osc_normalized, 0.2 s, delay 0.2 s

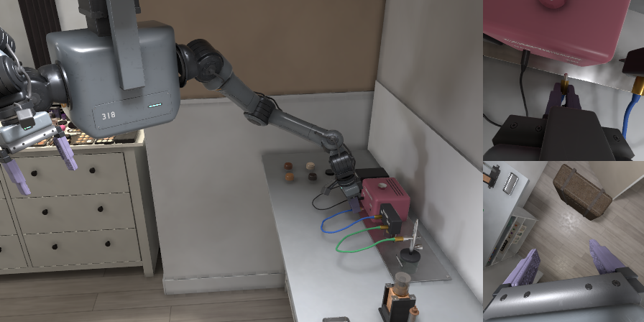R 357 -277 539, 23 17 -96, 30 -95 -10, 94. L 290 709 57, 14 31 -94, 91 -42 0, 13. Base. Camera 1224 -344 962, -76 46 -46, 53 85 -3

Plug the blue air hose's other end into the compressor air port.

[0.000, 0.000, 0.000, 0.000, 0.000, 0.000, -1.00, 0.003, 0.004, 0.000, -0.001, -0.004, -0.011, 1.00, 0.000, 0.000, 0.000]
